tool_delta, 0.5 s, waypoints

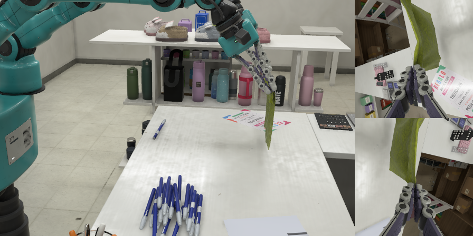R 220 285 991, 57 82 -8, 81 -57 -11, 2. L 245 282 1162, 49 77 -39, -81 57 11, 2. Camera 1402, 0 35 94, 100 -1 0

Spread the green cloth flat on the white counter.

R500500500500500500499 L501499501500500500502
